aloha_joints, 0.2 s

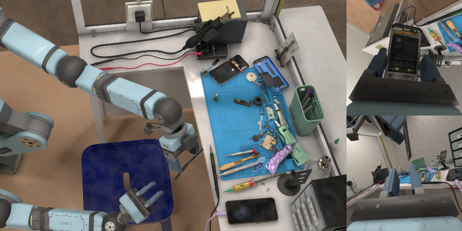R joints 36 -4 -6 67 -61 42 -92, 801 -88 116, 57 66 49, 81 -57 -16, 25. L joints 80 -13 -16 36 24 -83 -1, 872 -13 235, 42 -35 -84, 46 88 -14, 70. Torso joints 118. Camera 921 -563 1518, -8 47 -88, 97 26 5
[1.388, -0.233, -0.275, 0.634, 0.418, -1.455, -0.025, 0.75, 0.630, -0.076, -0.099, 1.173, -1.061, 0.736, -1.614, 0.27, 0.118]

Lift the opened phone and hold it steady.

[1.407, -0.245, -0.312, 0.627, 0.423, -1.473, -0.146, 0.70, 0.668, -0.116, -0.062, 1.112, -1.035, 0.739, -1.673, 0.27, 0.118]
